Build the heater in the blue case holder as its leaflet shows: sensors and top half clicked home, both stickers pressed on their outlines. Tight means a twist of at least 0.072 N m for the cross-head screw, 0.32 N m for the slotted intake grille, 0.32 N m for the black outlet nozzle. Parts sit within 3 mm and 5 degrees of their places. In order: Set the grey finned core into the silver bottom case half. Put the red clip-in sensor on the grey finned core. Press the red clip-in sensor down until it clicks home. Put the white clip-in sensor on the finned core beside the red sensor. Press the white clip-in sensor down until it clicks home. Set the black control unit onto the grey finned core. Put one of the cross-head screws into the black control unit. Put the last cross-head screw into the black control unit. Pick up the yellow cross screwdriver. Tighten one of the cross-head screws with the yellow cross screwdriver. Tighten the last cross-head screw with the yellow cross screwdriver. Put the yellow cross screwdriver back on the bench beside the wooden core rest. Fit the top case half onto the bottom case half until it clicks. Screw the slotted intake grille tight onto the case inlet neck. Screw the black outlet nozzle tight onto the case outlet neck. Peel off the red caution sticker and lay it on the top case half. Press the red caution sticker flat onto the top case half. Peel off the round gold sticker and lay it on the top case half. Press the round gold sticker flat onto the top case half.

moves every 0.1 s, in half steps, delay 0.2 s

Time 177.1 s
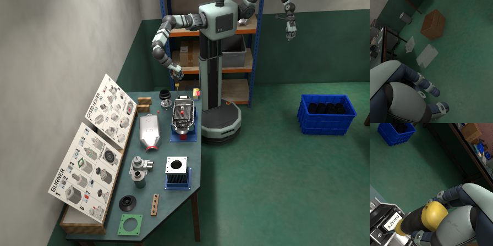C543 R470739606495600502600505495024t512519605i520557606m505554605r492536547e462678673 L664729689501600500494500600005t513474604i513448606m505464563r491466556e634638761

R499494496506500501500
R498490491510502500500
R499494496507502499500
hold
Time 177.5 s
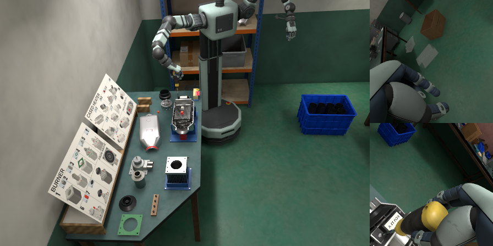C543 R469739605494600505600506495024t512519605i520557606m505554605r492536547e463681671 L664729689501600500494500600005t513474604i513448606m505464563r491466556e634638761

hold
hold
R501496504
hold
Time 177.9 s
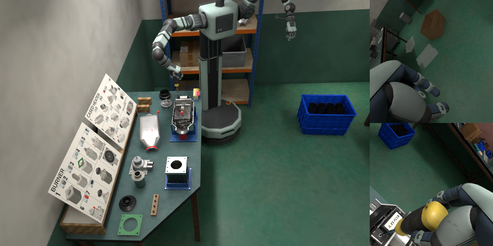C543 R469739604495600508600506495024t512519605i520557606m505554605r492536547e463682670 L664729689501600500494500600005t513474604i513448606m505464563r491466556e634638761

R501500504
R499504506
R499506506
R501506504
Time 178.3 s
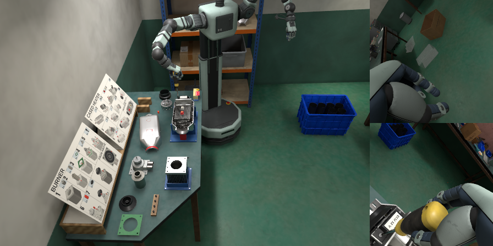C543 R469739604495600508600506495024t512519605i520557606m505554605r492536547e463682670 L664729689501600500494500600005t513474604i513448606m505464563r491466556e634638761

R502506503
R502508503
hold
hold
